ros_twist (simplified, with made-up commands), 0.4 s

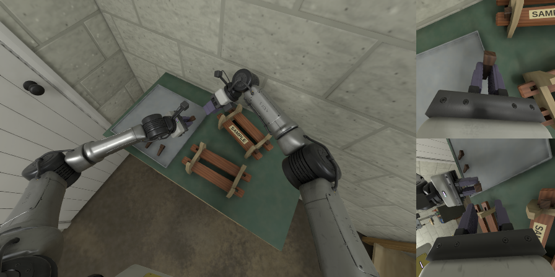R 597 103 179, -29 63 -72, 67 -41 -62, 36. L 548 197 114, 64 -37 -67, -67 -70 -25, 15. Base. Head 15 64. Camera 220 16 701, 42 11 -90, 25 -97 0

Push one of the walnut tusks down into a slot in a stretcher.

right_twist: {linear: {x: 0.000, y: 0.000, z: 0.000}, angular: {x: 0.00, y: 0.00, z: 0.00}}
right_gripper: {position: 0.036}
left_twist: {linear: {x: 0.020, y: -0.099, z: 0.019}, angular: {x: -0.05, y: -0.21, z: -0.12}}
left_gripper: {position: 0.000}
cmd_vel: {linear: {x: 0.000, y: 0.000}, angular: {z: 0.000}}
head: {pan: 0.00, tilt: 0.00}
